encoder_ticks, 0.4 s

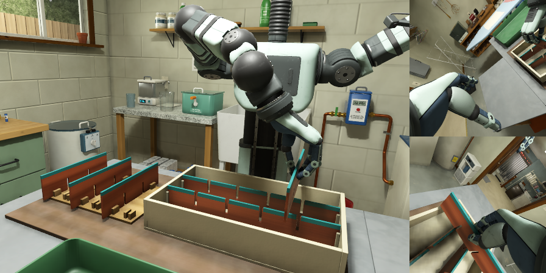R joints 111 8 50 65 19 -45 -87, 572 18 145, -4 -1 -100, 9 100 -1, 1, tips 13 32 104, 17 47 105, 3 45 105, -11 42 102. L joints 156 56 55 116 73 -9 -34, 468 284 312, 0 0 -100, -100 0 0, 81, tips 13 10 103, 18 -89 104, 3 -89 105, -11 -90 102. Torso joints 742. Base. Camera 1095 -84 334, -96 -14 -25, -15 99 3
3315,2144,2622,2782,2267,1536,1053,1,13,32,104,17,47,105,3,45,105,-11,42,102,3818,2683,2672,3364,2882,1941,1663,81,13,10,103,18,-89,104,3,-89,105,-11,-90,102,742,0,0,2048

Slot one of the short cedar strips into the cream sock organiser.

3289,2108,2621,2738,2258,1530,1058,0,13,37,103,17,43,104,3,45,105,-10,41,101,3818,2682,2673,3364,2882,1941,1664,81,13,10,103,18,-89,104,3,-89,105,-11,-90,102,742,0,0,2048
